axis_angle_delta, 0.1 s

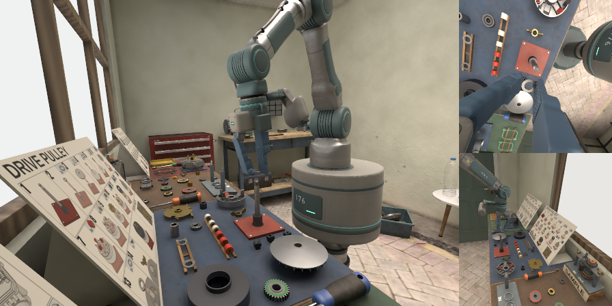R 477 157 167, -11 0 -99, -99 6 11, 24. Base. Camera 789 606 300, -44 -88 -16, -89 46 -5

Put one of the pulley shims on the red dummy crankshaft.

position: -1.1 0.0 -1.0; rotation: 0.01 0.74 0.67 0.7; gripper: 1.7
base: 0.0 0.0 0.0
